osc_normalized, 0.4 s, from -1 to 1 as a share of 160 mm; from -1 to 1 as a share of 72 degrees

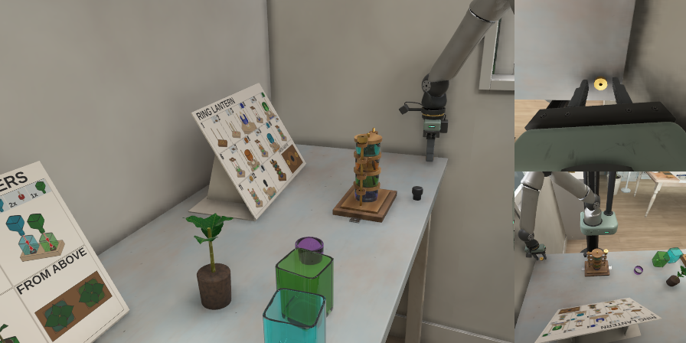R 362 -389 19, -1 0 -100, 10 -100 0, 45. Base. Camera 211 1046 489, 45 -83 -34, -89 -46 -6

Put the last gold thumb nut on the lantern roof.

[0.002, 0.000, -0.022, 0.000, 0.000, 0.002, 0.19, 0.000, 0.000, 0.000]
